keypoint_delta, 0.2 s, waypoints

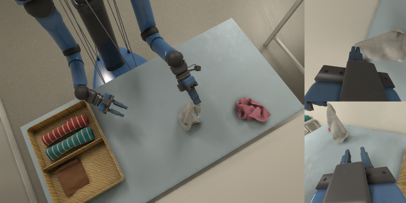R -196 1138 324, 88 31 -35, -36 -1 -93, 33. L 165 1046 341, 47 44 -77, -27 90 35, 2. Base. Camera 1318, -4 95 31, 100 4 0

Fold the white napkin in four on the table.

R500500500 L481472510488498492488489489 B500500500
